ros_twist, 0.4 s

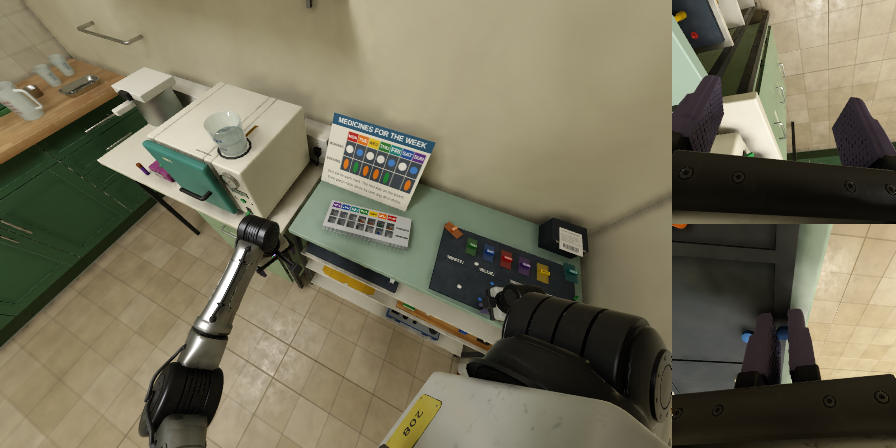R -37 -514 912, 0 -1 -100, -61 79 -1, 11. L 512 -76 1077, 0 0 -100, 0 100 0, 94. Base. Camera 209 -45 1714, 37 -34 -87, -67 -74 0

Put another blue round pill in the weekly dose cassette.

right_twist: {linear: {x: 0.148, y: 0.036, z: 0.097}, angular: {x: 0.00, y: 0.00, z: 0.00}}
right_gripper: {position: 0.006}
left_twist: {linear: {x: 0.000, y: 0.000, z: 0.000}, angular: {x: 0.00, y: 0.00, z: 0.00}}
left_gripper: {position: 0.094}
cmd_vel: {linear: {x: 0.000, y: 0.000}, angular: {z: 0.000}}
